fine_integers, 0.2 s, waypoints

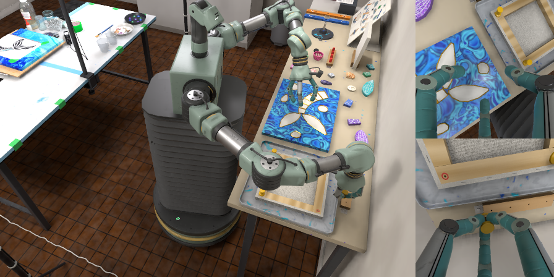R 606 -368 93, 12 10 -99, 76 63 16, 6, tips 0 -9 146, 11 5 146, -11 6 146. L 458 17 190, 22 -41 -89, -24 -90 36, 70, tips 0 43 147, 37 -22 147, -37 -22 147. Base. Camera 213 -1077 1074, -10 68 -73, 99 14 0
60577,-36833,9300,12994,27752,2232,618,0,-860,14563,1103,549,14621,-1061,631,14577,45815,1677,18987,26999,-2763,3701,7009,0,4345,14680,3704,-2153,14666,-3703,-2155,14665,0,0,0

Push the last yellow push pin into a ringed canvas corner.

55897,-39165,9827,11904,28601,1595,2156,0,1316,13085,-1997,-951,12221,1791,-1061,12208,45825,1662,18980,26991,-2755,3698,7044,0,4425,14698,3719,-2195,14695,-3718,-2197,14694,-4,5,0
